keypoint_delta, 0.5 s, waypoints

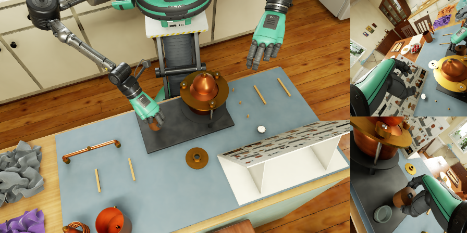R -135 840 502, 0 100 0, 75 0 -67, 48, tips 14 15 124, 24 78 125, 6 77 125, -10 42 56, -22 42 51. L 198 586 541, -5 99 -13, 39 14 91, 37, tips 16 -20 124, 24 -73 126, 6 -73 125, -9 -40 66, -21 -39 59. Base. Camera 929, -6 85 52, 100 7 0

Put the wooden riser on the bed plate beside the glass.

R500514500512501490490501509t503537490i498481496m500482494r500500500l501500500 L500500500498500496502501504t500500500m500500500r500500500l501500500 B500500500
